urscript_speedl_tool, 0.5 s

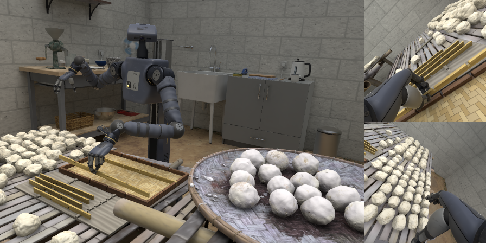R -738 302 1796, 0 100 0, -71 0 -71, 96, tips 15 -12 123, 21 106 124, 4 106 125, -13 107 122, -28 104 102. L -366 546 1167, -8 99 -13, 51 15 85, 1, tips 15 -38 124, 24 -54 125, 7 -54 125, -9 -40 58, -21 -41 53. Base. Camera 623, 1 25 97, 100 -6 0

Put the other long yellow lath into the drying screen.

speedl(in_tool([0.000, 0.000, 0.000, 0.00, 0.00, 0.00]), a=5) # right
rq_move(0) # right
set_thumb([0.000, 0.000, 0.000]) # right
set_index([0.000, 0.000, 0.000]) # right
set_middle([0.000, 0.000, 0.000]) # right
set_ring([0.000, 0.000, 0.000]) # right
set_little([0.000, 0.000, 0.000]) # right
speedl(in_tool([0.001, 0.188, -0.003, -0.08, 0.00, 0.00]), a=5) # left
rq_move(255) # left
set_thumb([0.000, 0.000, 0.000]) # left
set_index([0.000, 0.000, 0.000]) # left
set_middle([0.000, 0.000, 0.000]) # left
set_ring([-0.002, -0.001, -0.001]) # left
set_little([-0.001, -0.002, -0.003]) # left
set_base([0.000, 0.000, 0.000])
